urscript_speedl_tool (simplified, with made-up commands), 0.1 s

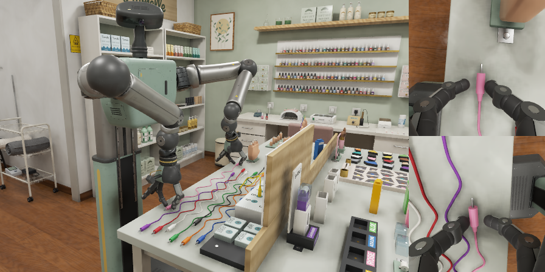R -118 456 910, 1 100 -1, -85 1 53, 18, tips 0 -19 145, 23 100 131, 0 17 146, -23 102 129. L 171 455 1378, 23 91 35, 85 -1 -52, 19, tips 0 19 144, 23 -102 129, 0 -17 146, -23 -102 129. Base. Camera 1323, 0 23 97, 100 -1 0

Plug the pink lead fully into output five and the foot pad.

right: speedl(in_tool([0.003, -0.003, -0.004, 0.00, 0.00, 0.00]), a=5)
right: rq_move(216)
right: set_thumb([0.000, 0.000, 0.000])
right: set_index([0.000, 0.000, 0.000])
right: set_middle([0.000, 0.000, 0.000])
right: set_ring([0.000, 0.000, 0.000])
left: speedl(in_tool([0.004, 0.000, -0.012, 0.00, 0.00, 0.00]), a=5)
left: rq_move(244)
left: set_thumb([0.000, -0.022, -0.009])
left: set_index([0.000, 0.030, 0.025])
left: set_middle([0.000, 0.035, -0.015])
left: set_ring([0.000, 0.035, 0.029])
set_base([0.000, 0.000, 0.00])
